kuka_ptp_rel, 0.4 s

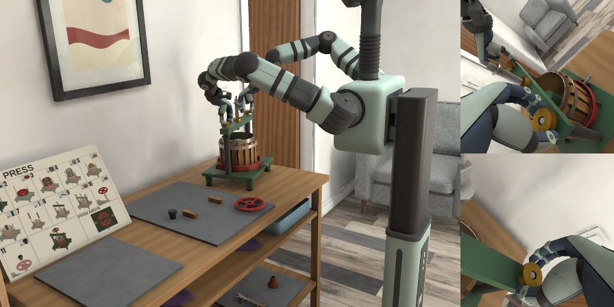R joints 131 11 47 80 53 -10 -14, 623 -115 274, -2 -1 -100, 99 -12 -2, 34, tips 12 16 104, 20 63 106, 5 64 105, -8 36 48. L joints 126 27 49 76 29 -51 -95, 567 113 274, -1 0 -100, -16 99 0, 33, tips 13 -18 105, 21 -62 105, 5 -64 106, -8 -36 48. Torso joints 821. Base. Camera -401 1368 643, 58 -76 -30, -80 -59 -5

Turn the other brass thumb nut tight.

R: PTP_REL {A1 -3.14, A2 8.68, A3 -4.60, A4 -6.54, A5 -25.59, A6 -22.21, A7 -43.10}
R: GRIP(43.5)
R: SET_thumb({thumb_x 0.9, thumb_y -1.9, thumb_z 0.0})
R: SET_index({index_x 0.1, index_y 1.5, index_z 0.1})
R: SET_middle({middle_x -0.7, middle_y 1.4, middle_z 0.1})
R: SET_ring({ring_x 0.0, ring_y -1.9, ring_z 6.3})
L: PTP_REL {A1 3.37, A2 2.95, A3 7.52, A4 17.90, A5 15.38, A6 36.86, A7 43.33}
L: GRIP(43.5)
L: SET_thumb({thumb_x 0.0, thumb_y 3.1, thumb_z 0.0})
L: SET_index({index_x -0.9, index_y -3.6, index_z 0.0})
L: SET_middle({middle_x 0.0, middle_y -0.6, middle_z -0.6})
L: SET_ring({ring_x 0.0, ring_y 1.3, ring_z 5.6})
